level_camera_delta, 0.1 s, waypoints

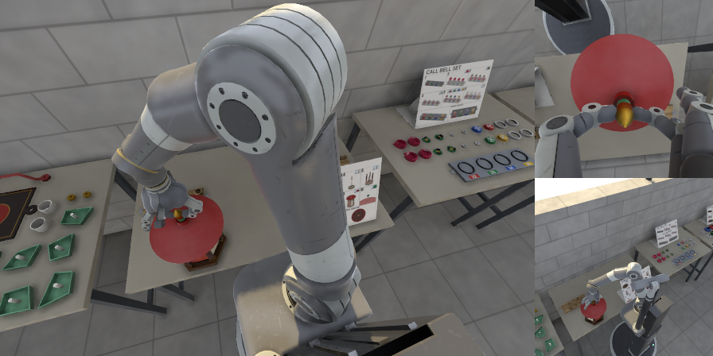R -278 631 305, -3 100 -1, -99 -3 -10, 20, tips 0 -22 156, 30 95 176, 0 21 159, -30 95 176. Base. Camera 1681, 0 81 58, 100 0 0

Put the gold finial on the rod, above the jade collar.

R500500498500567499486t500513493i500500500m500476487r500500500 B500500501
